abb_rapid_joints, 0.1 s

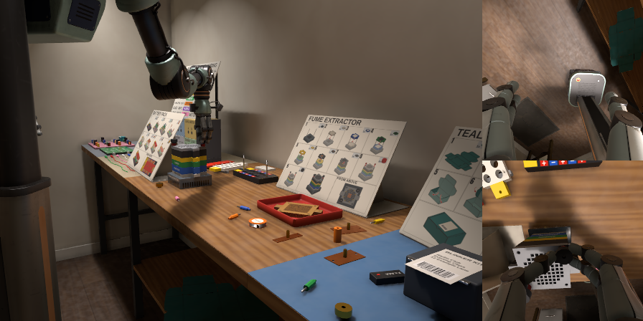R joints 30 6 72 5 -101 140, 573 -282 178, 0 0 -100, -79 -61 0, 17, tips 0 -17 145, 12 17 146, -12 17 147. L joints -5 24 123 27 -115 104, 367 309 221, 0 0 -100, 0 -100 0, 126, tips 0 75 145, 12 -74 147, -12 -74 147. Torso joints 892. Base. Camera -797 -615 350, 97 13 -18, 14 -99 0
T_ROB_R: MoveAbsJ [29.9,5.8,71.6,5.2,-101.3,140.4], vmax, fine, tool0;
T_ROB_R: g_MoveTo 17.0;
T_ROB_R: Set_thumb [0.0,-17.1,145.0];
T_ROB_R: Set_index [11.5,17.2,146.5];
T_ROB_R: Set_middle [-11.5,16.6,146.5];
T_ROB_L: MoveAbsJ [-5.1,24.3,123.2,27.0,-115.0,104.4], vmax, fine, tool0;
T_ROB_L: g_MoveTo 126.1;
T_ROB_L: Set_thumb [0.0,75.1,145.4];
T_ROB_L: Set_index [11.5,-74.1,146.5];
T_ROB_L: Set_middle [-11.5,-74.1,146.5];
Set_torso [891.7];
Set_base [0.0,0.0,0.0];

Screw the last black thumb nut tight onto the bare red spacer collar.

T_ROB_R: MoveAbsJ [30.2,5.8,71.1,5.1,-101.3,159.7], vmax, fine, tool0;
T_ROB_R: g_MoveTo 18.2;
T_ROB_R: Set_thumb [0.0,-18.7,145.0];
T_ROB_R: Set_index [11.5,18.7,146.4];
T_ROB_R: Set_middle [-11.5,17.6,146.0];
T_ROB_L: MoveAbsJ [-5.1,24.3,123.2,26.9,-115.0,104.4], vmax, fine, tool0;
Set_base [0.0,0.2,0.0];
